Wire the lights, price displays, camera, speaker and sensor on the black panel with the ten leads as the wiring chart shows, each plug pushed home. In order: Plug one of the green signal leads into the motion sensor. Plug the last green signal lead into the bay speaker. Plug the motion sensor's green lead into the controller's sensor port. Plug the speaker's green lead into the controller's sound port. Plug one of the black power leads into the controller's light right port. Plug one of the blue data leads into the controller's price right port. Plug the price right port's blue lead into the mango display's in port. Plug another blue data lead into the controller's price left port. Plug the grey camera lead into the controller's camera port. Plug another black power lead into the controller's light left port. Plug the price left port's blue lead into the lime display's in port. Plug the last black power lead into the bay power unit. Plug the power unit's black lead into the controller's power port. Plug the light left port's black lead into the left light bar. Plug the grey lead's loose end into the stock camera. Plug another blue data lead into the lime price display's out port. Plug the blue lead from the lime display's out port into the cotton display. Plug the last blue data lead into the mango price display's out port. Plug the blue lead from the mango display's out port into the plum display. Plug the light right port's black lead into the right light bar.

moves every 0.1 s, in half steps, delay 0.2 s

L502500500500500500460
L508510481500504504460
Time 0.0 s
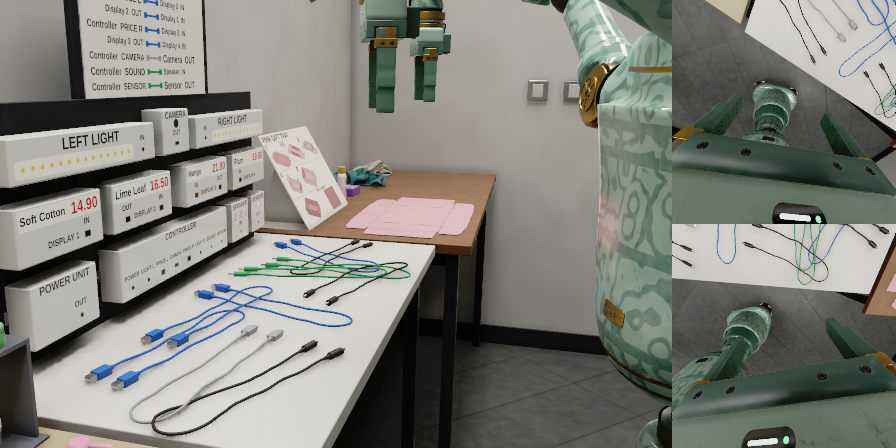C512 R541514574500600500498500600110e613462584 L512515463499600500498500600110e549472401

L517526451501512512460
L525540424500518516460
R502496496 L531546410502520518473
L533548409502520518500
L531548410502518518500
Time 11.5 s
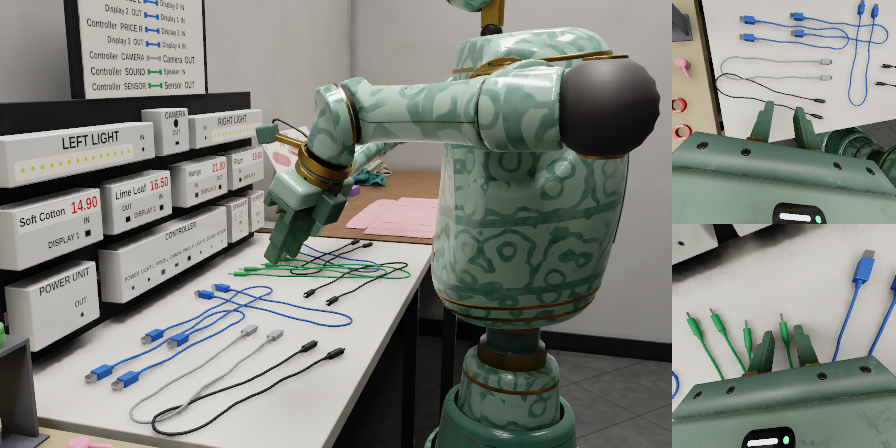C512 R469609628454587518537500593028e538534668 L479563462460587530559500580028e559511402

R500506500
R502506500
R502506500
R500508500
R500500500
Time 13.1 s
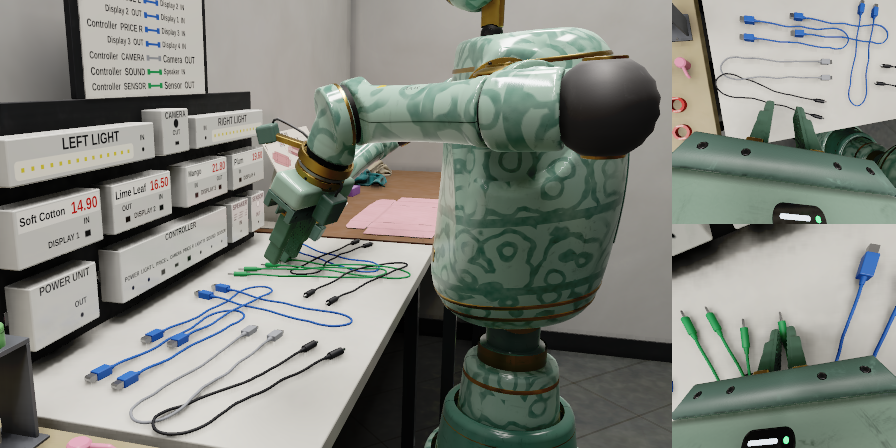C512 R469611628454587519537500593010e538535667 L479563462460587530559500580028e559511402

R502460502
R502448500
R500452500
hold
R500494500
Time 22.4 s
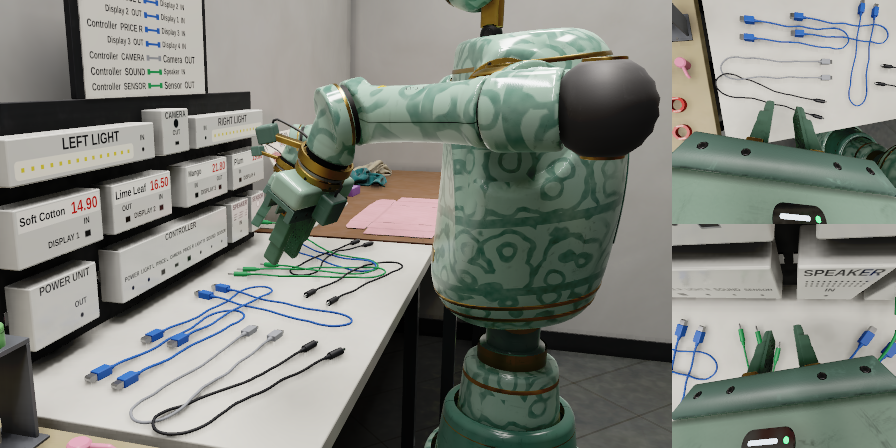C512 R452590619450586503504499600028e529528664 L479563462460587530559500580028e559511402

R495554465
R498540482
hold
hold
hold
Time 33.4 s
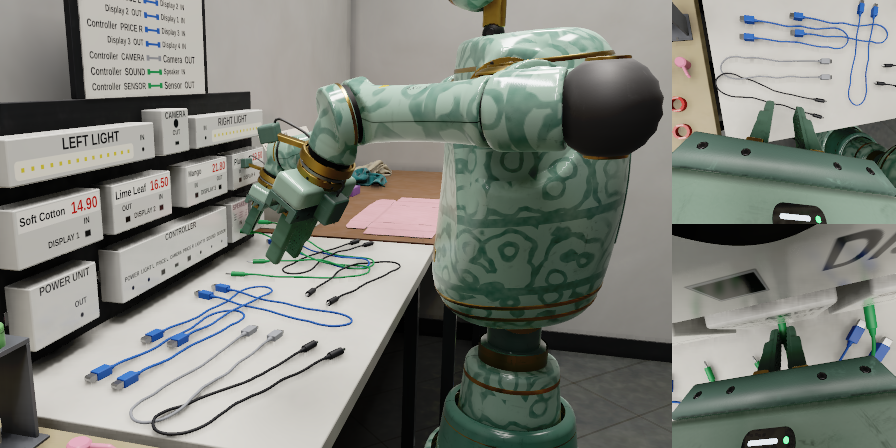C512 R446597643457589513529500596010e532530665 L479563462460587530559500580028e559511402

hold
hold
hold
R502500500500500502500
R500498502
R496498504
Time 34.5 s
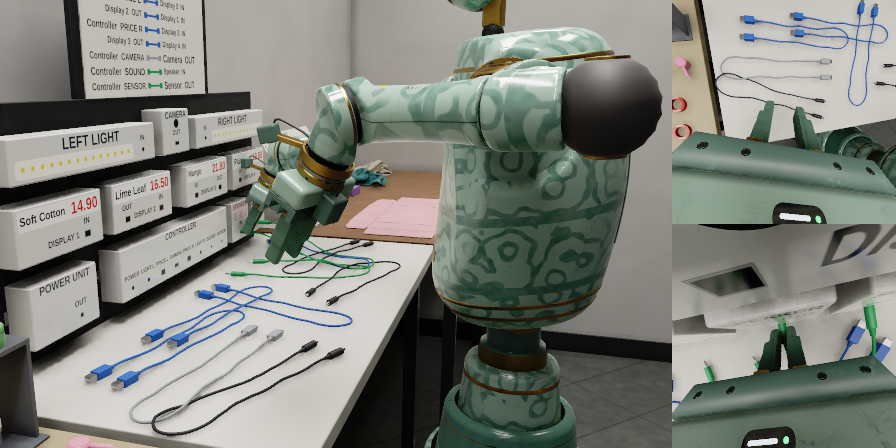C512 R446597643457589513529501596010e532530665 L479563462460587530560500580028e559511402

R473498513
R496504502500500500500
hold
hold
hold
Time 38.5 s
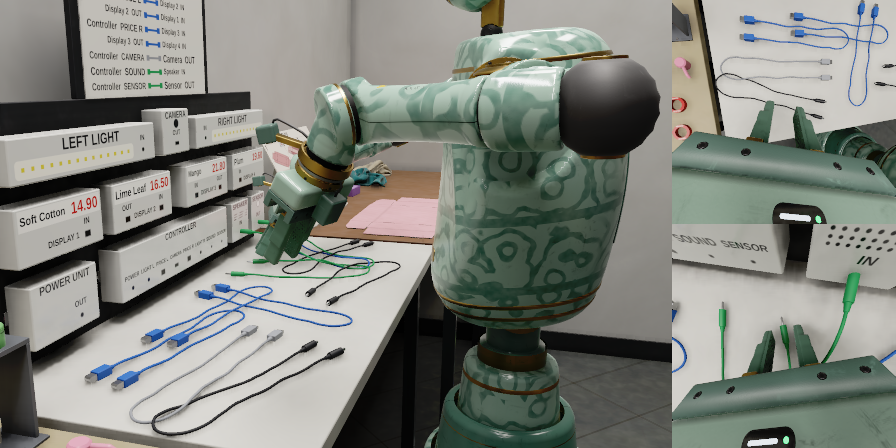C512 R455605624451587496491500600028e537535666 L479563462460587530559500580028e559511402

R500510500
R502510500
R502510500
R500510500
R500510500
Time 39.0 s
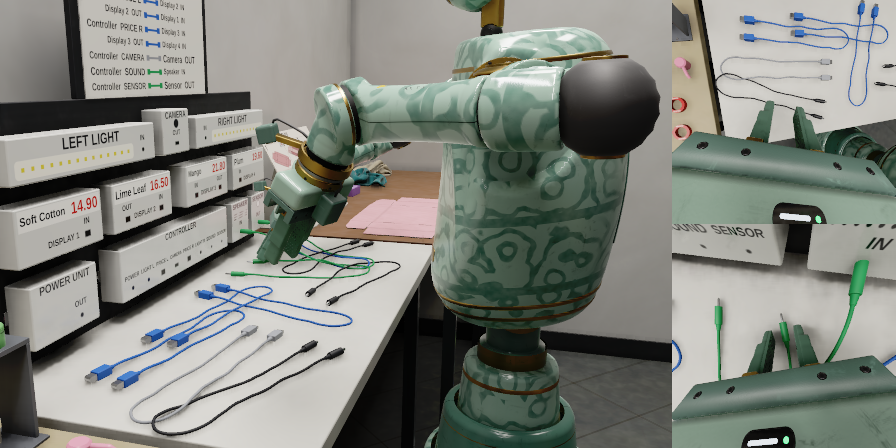C512 R455608624451587496492501600028e537536666 L479563462460587530559500580028e559511402

R500510500
R502508498
R500506498
R500508500
R500500500
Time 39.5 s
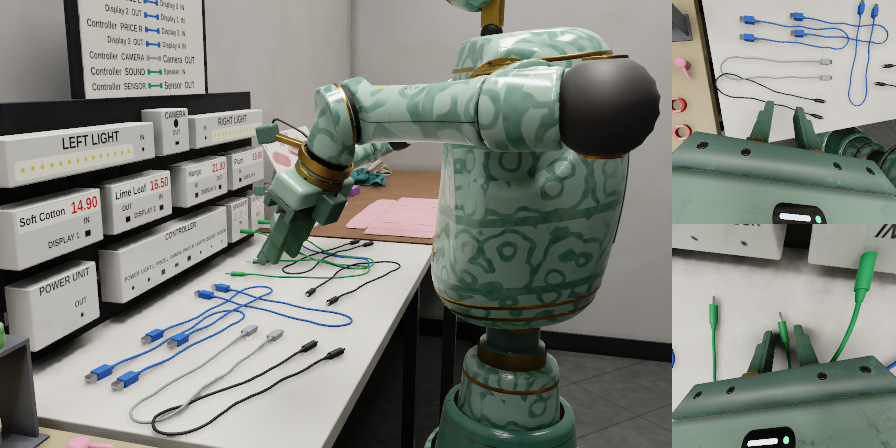C512 R455611624450587496492500600028e537538665 L479563462460587530559500580028e559511402

hold
hold
hold
hold
hold
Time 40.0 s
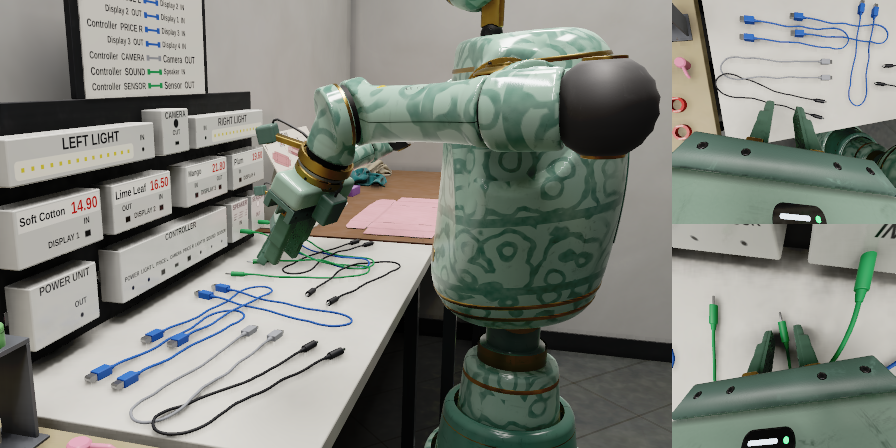C512 R455611624451587496492500600028e537538665 L479563462460587530560500580028e559511402

R500500500500500500472
hold
R500500498
hold
R500490500
R500476500
R500458500
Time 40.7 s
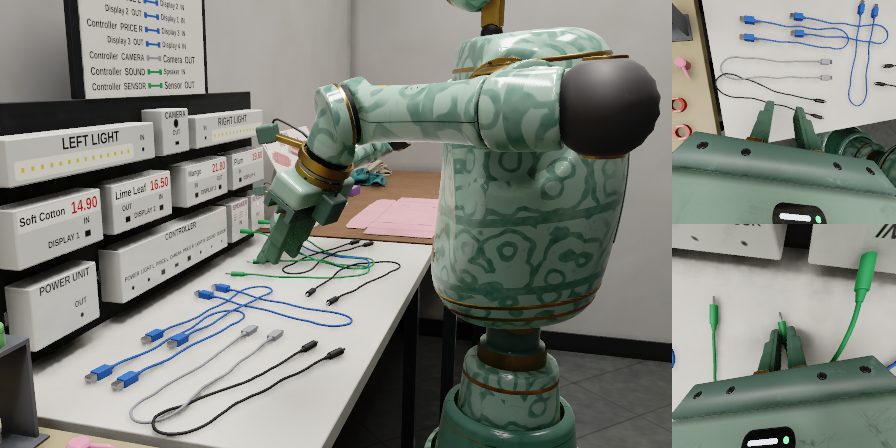C512 R455611624451587496492500600010e537538665 L479563462460587530559500580028e559511402

R502448502
R502454502
R500478500
R500494500
hold
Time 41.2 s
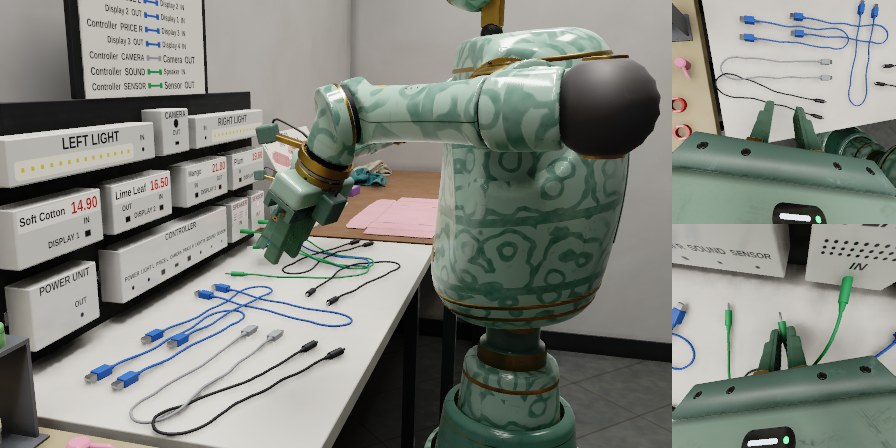C512 R455601624451587496492501600010e538533667 L479563462460587530559500580028e559511402

hold
R497474490500512502500
R494452477500524502500
R491454465502532500500
R488472461502534498500
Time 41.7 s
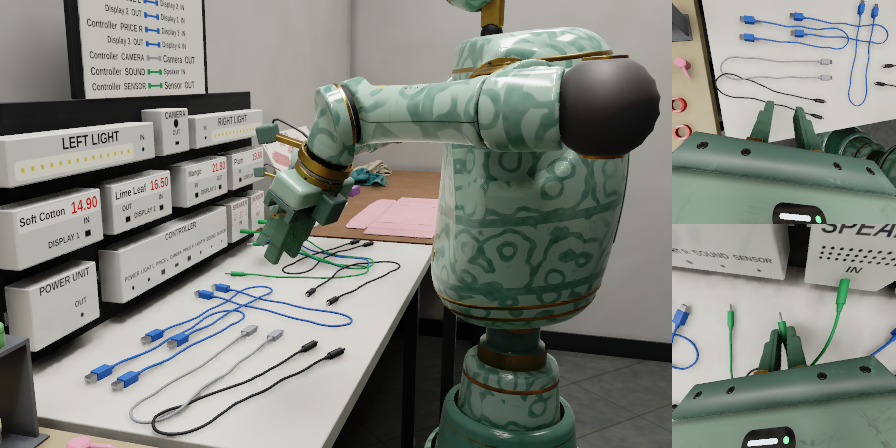C512 R455598623450587497495501600010e537533667 L479563462460587530560500580028e559511402

R480492462500534500500
R471508467500532500500
R464524478500522500500e456514458
R463530488500512500500e467512467
R476520498
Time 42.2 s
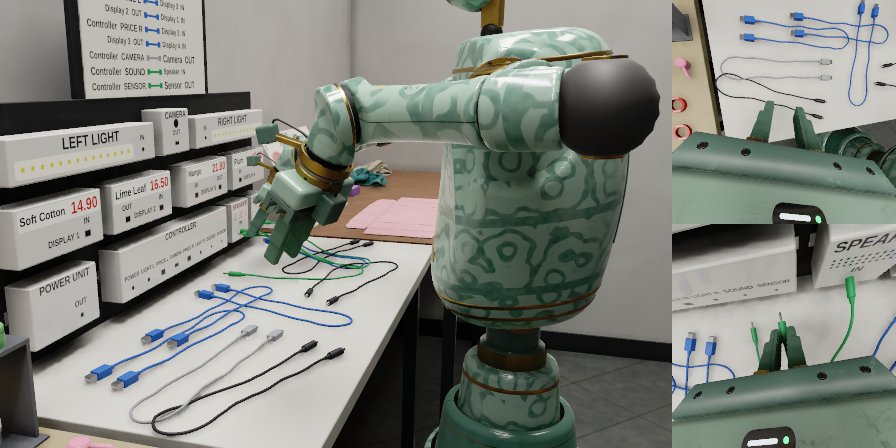C512 R450594613453587514527500596010e523535656 L479563462460587530559500580028e559511402

hold
hold
hold
hold
R498500504
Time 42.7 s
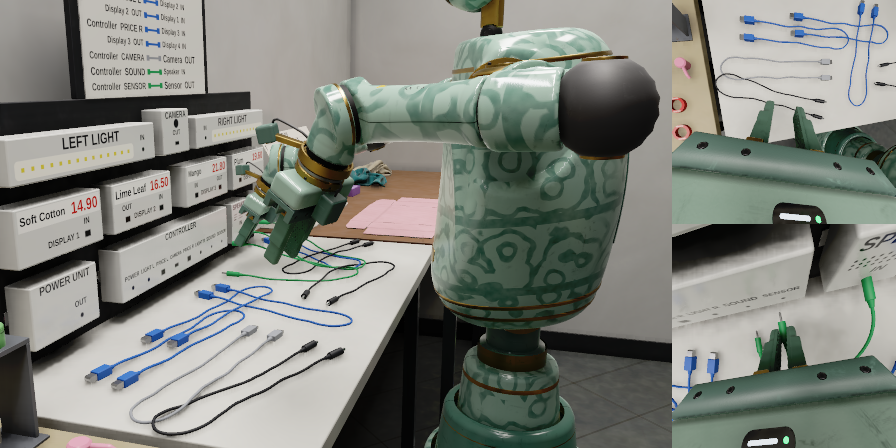C512 R445597613453587515530500595010e521537654 L479563462460587530560500580028e559511402

R495500508
R495500510
R495500510
R493500509
R491500509
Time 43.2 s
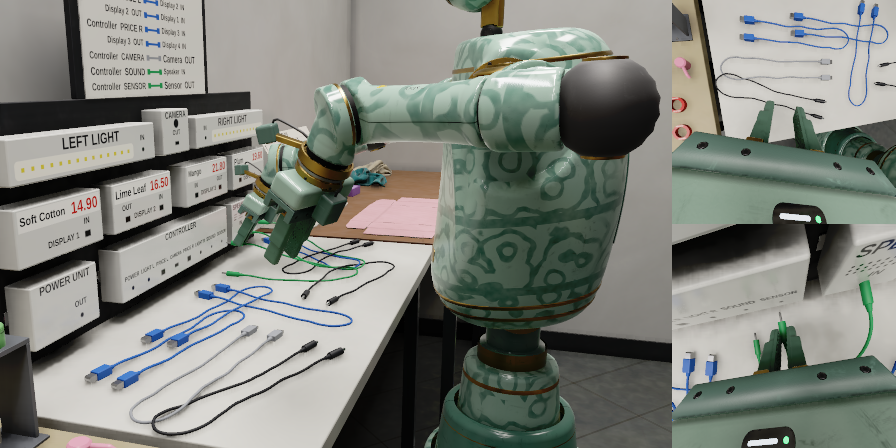C512 R444597614453587515530500595010e521536654 L479563462460587530559500580028e559511402

R491500507
R491498505
R490498503
R490498503
R490500503
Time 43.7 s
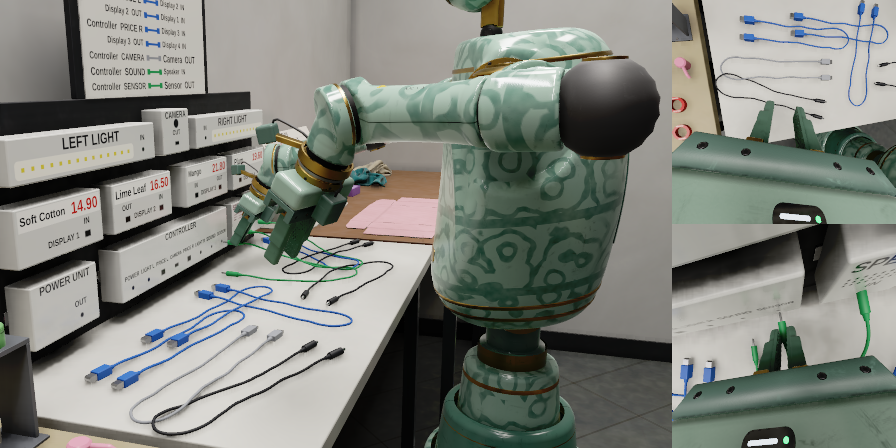C512 R442598616453587515530500595010e521536654 L479563462460587530559500580028e559511402

R485500505
R485502505500502500500
R485502507
R485502507
R483502506
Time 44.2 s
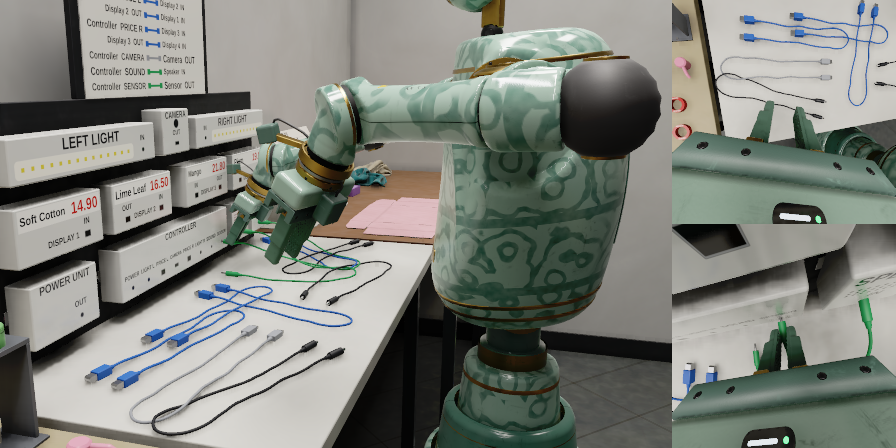C512 R440597617453587515530500595010e520536653 L479563462460587530560500580028e559511402

R479502508
R477502510
R479502508
R475502510
R471502511
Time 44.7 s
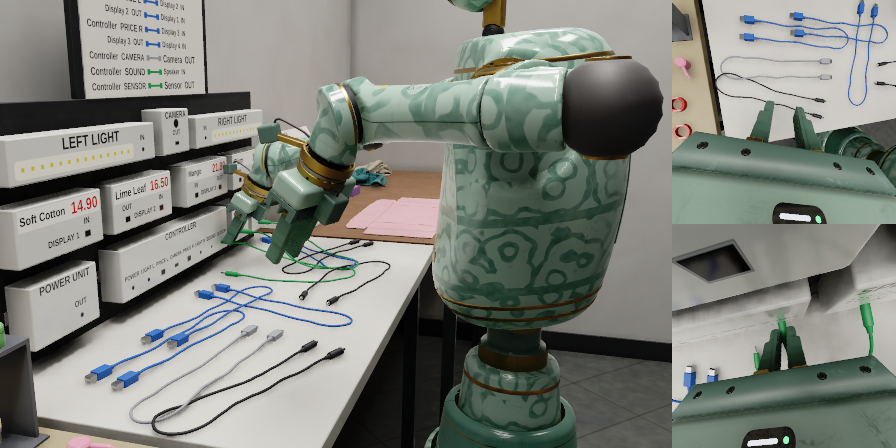C512 R438597617455588515530500595010e518536652 L480563462460587530560500580028e559511402

R496502502500500502500
R498502502502500504500
hold
hold
hold
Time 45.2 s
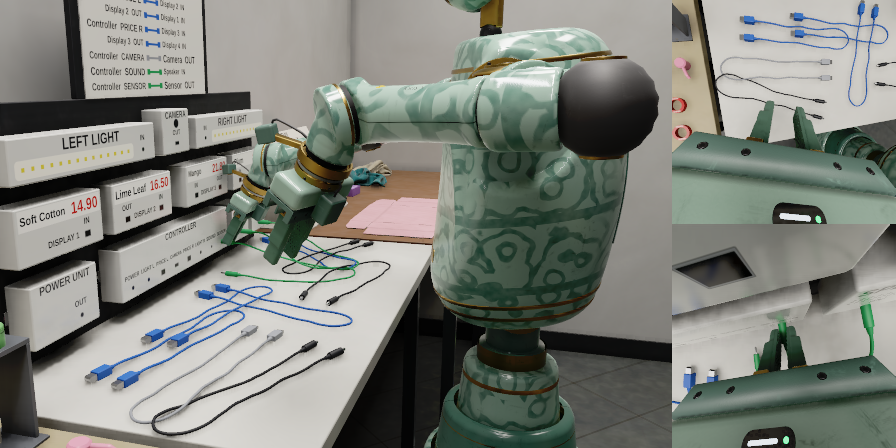C512 R438598617455588515530500595010e518536652 L479563462460587530559500580028e559511402

hold
R498500500500500500500
hold
hold
hold
R500500500
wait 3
R500500500500500500518
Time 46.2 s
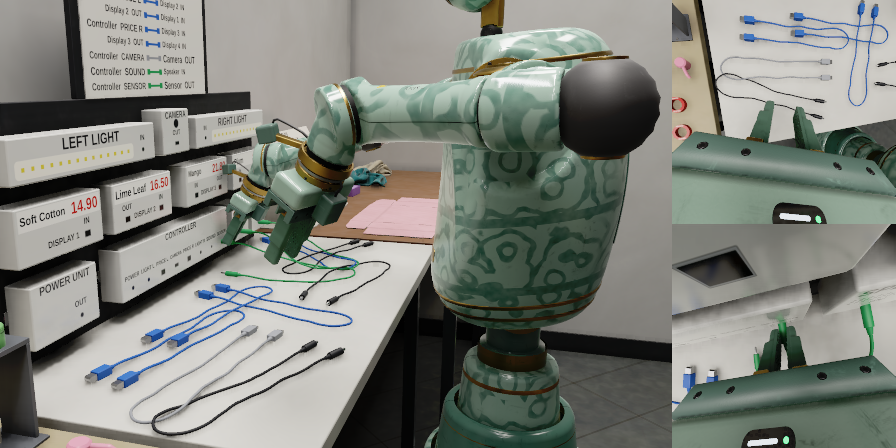C512 R438598617455588515530500595010e518536652 L479563462460587530559500580028e559511402

hold
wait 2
R502496500
R514476497500500504500
R527456491
R527460464500506504500
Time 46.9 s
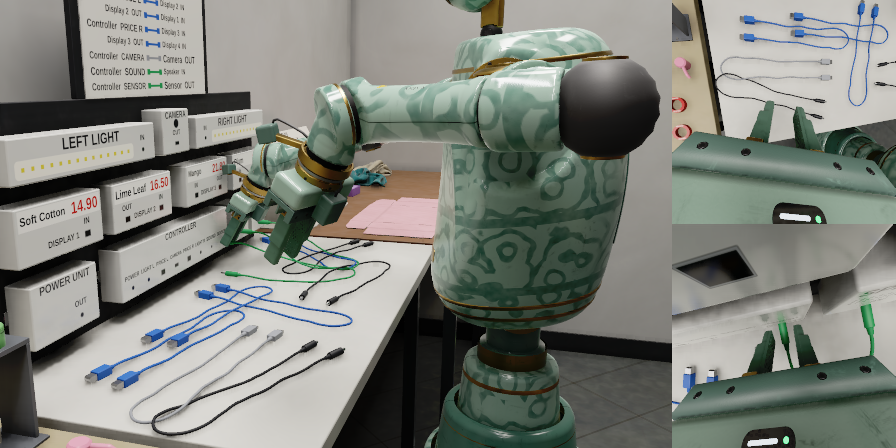C512 R438598617455588515530499595028e518536652 L479563462460587530559500580028e559511402

R520480436502512502500
R507520424502512502500
R496552435500510500500
R494564455
R496554476500502502500
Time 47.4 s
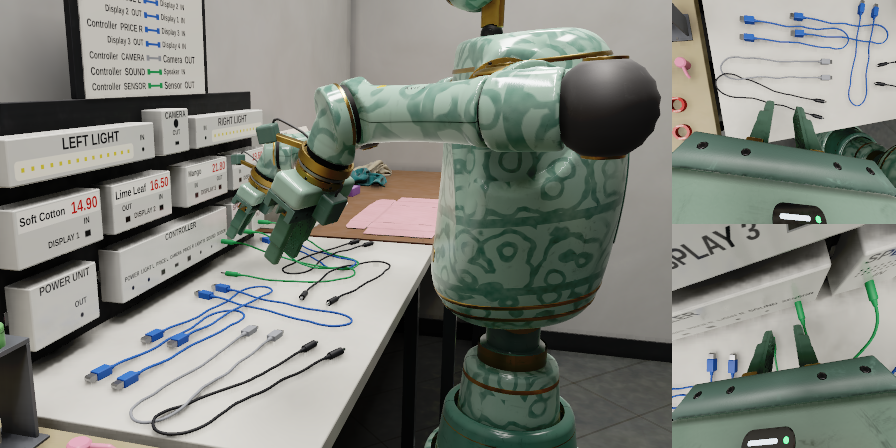C512 R443592606453586519536500593028e515536649 L479563462460587530559500580028e559511402

R501534488e497512488
R502514496
R500500500
hold
hold
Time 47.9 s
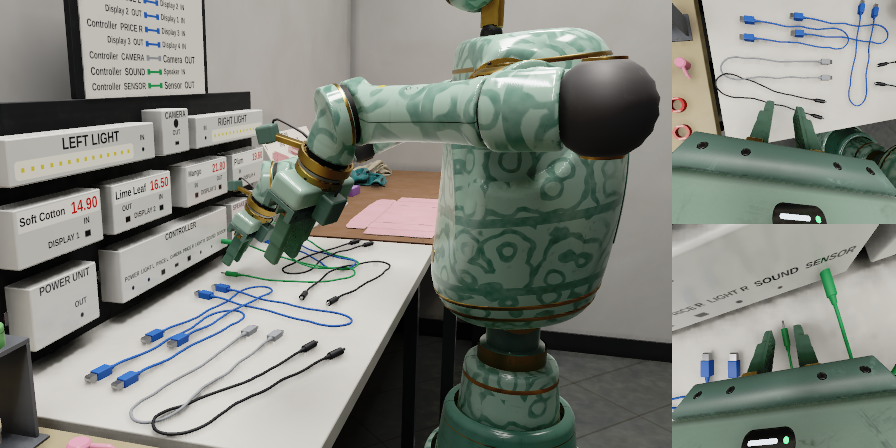C512 R442604599453586520539500592028e513542642 L479563462460587530560500580028e559511402

R504500498
R508502497498500498500
R511504495498502498500
R509504495
R506508497
R502510498
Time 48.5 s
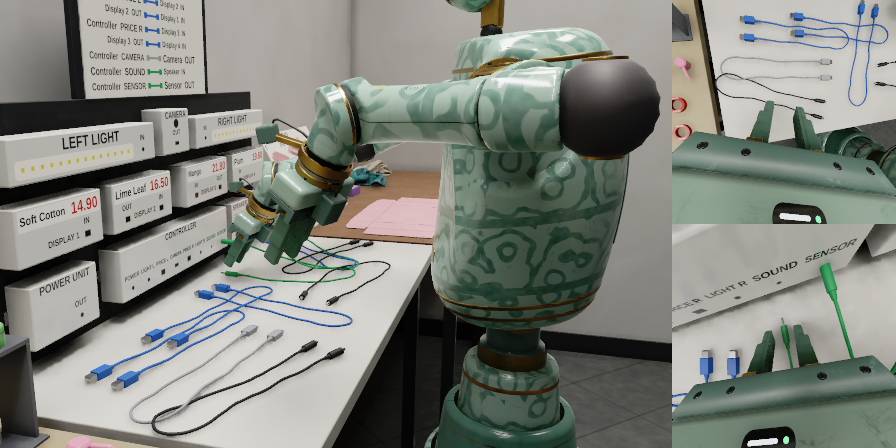C512 R443605599454587520539500592028e513542642 L479563462460587530559500580028e559511402

R500510500
R500510500
R500510500
R502510500
R502510500
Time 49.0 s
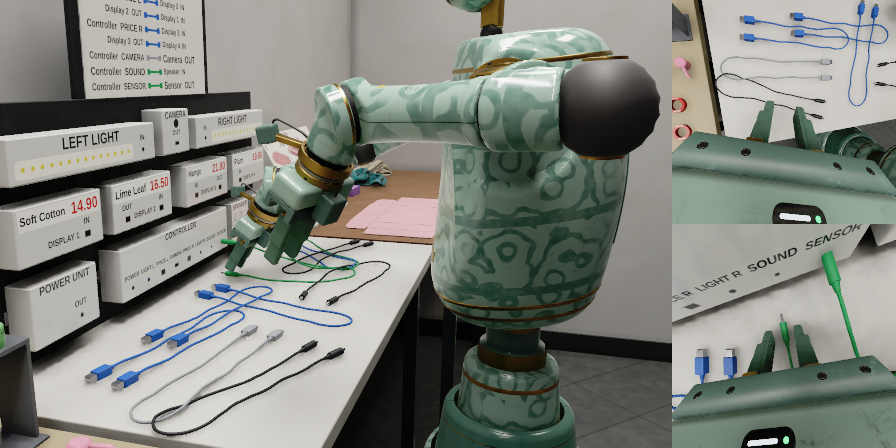C512 R444607598454587520540500592028e513544641 L479563462460587530559500580028e559511402

R500510500
R500508500
R500508500
R500506498
R500506498
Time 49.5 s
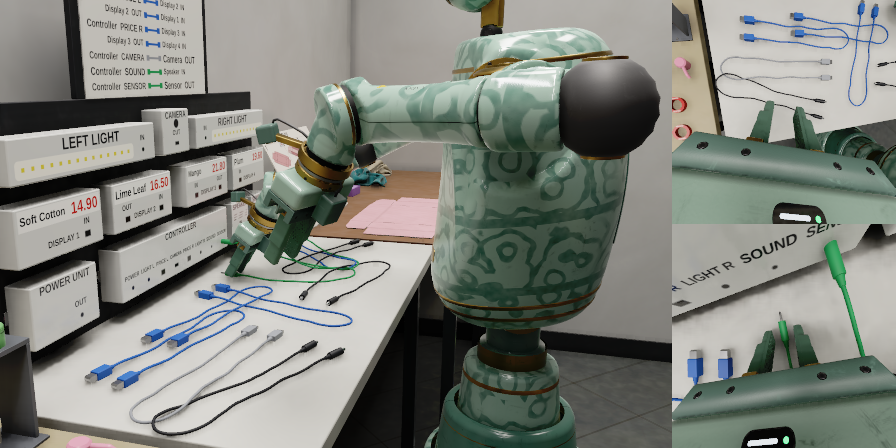C512 R444610598454587520540500592028e513545640 L479563462460587530559500580028e559511402

R502506500
R500500500
hold
hold
hold
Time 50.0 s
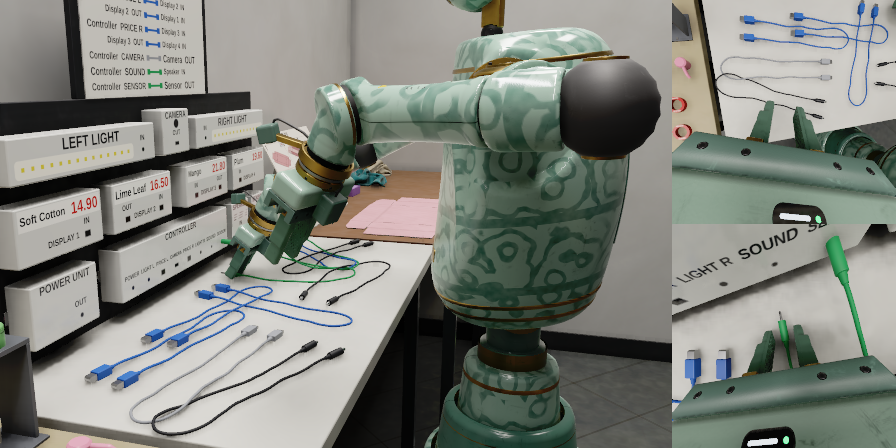C512 R444611598454587520540500592028e513546640 L479563462460587530559500580028e559511402

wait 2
R502500500500500500472
hold
R500500500498500500500
hold
R500496500
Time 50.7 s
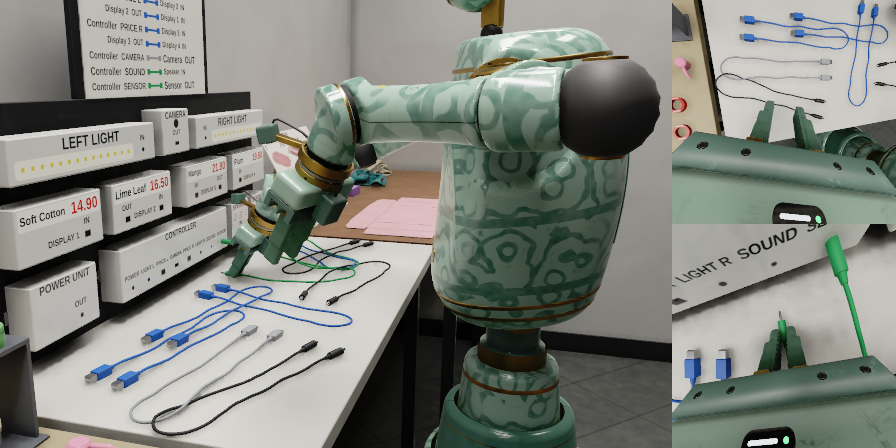C512 R444611598454587520540500592009e513546640 L479563462460587530560500580028e559511402

R502484500
R500466500
R500452502
R502448502
R502466502
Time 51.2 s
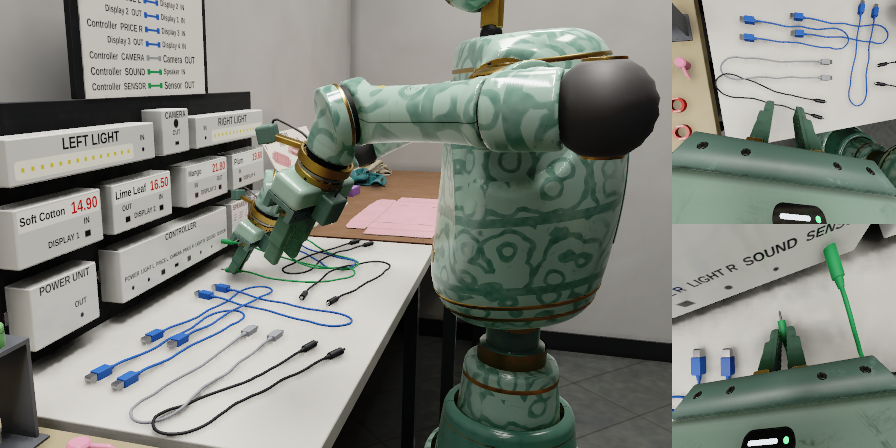C512 R444608598454587519540501592009e513544641 L479563462460587530559500580028e559511402

R500486500
hold
hold
R508474503502492500500
R514456505502484500500
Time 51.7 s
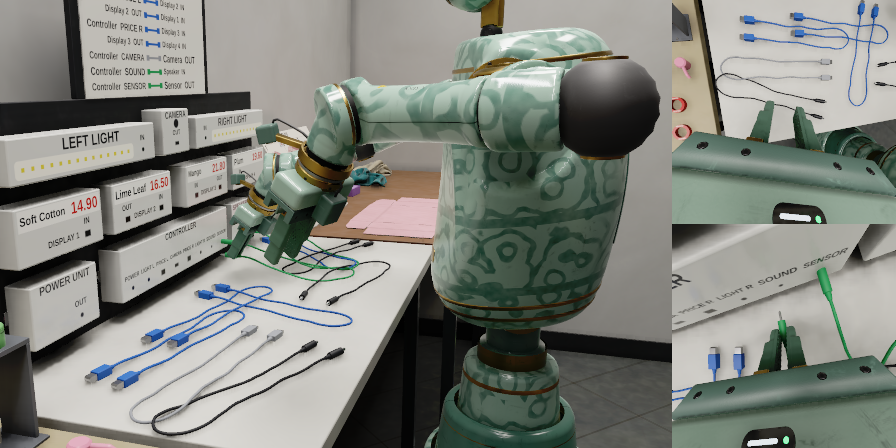C512 R444601598454587519540501592009e513541643 L479563462460587530559500580028e559511402

R499478510502486500500
R479512512502492500500
R479518508
R492506501500498500500
hold
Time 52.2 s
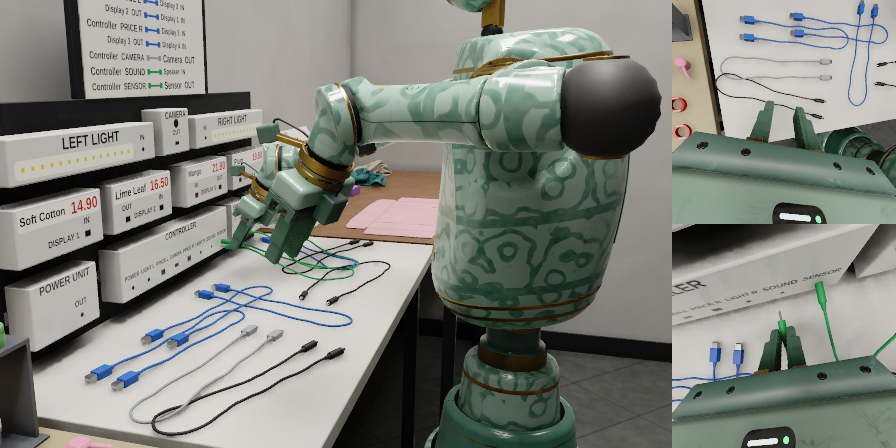C512 R443597600453587516531499595009e514539645 L479563462460587530559500580028e559511402

R502498500
hold
hold
R500500502
R497498506
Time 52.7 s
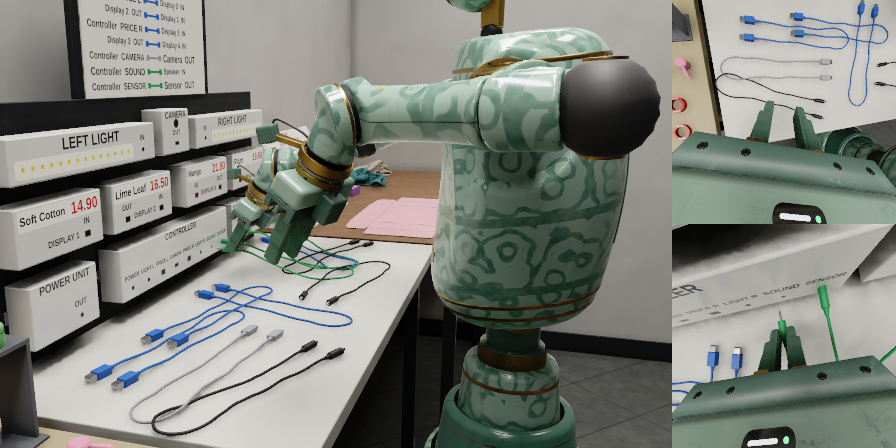C512 R442598600453587516530499595009e514540645 L479563462460587530559500580028e559511402

R495498510
R493500511
R493500509
R493500509
R493498507
